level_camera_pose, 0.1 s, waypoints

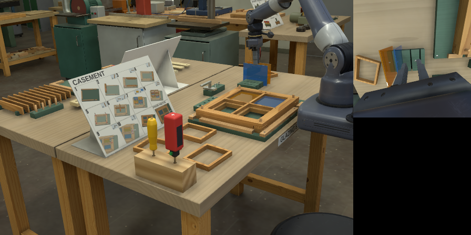R 381 502 1947, 6 100 -5, -41 -2 -91, 26. Base. Camera 642, -2 38 93, 100 4 0
R595625737506600495459498409026 B500500500

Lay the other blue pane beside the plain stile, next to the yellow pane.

R597624748501600499442500419026
